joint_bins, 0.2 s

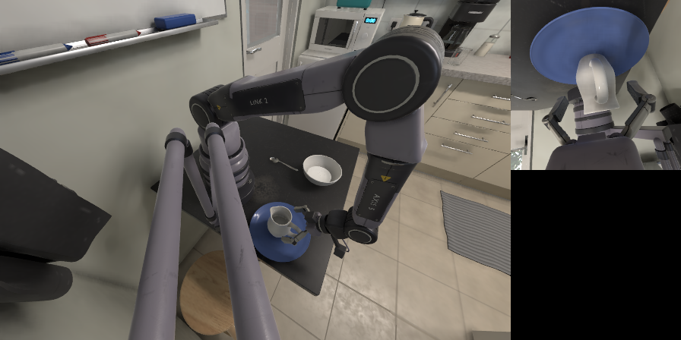R joints 53 60 107 -8 56 -3, 151 -237 79, -51 47 -72, -67 -74 0, 92. Camera -1 -424 565, 16 65 -75, 97 -25 0

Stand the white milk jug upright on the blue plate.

127 115 121 130 147 125 255
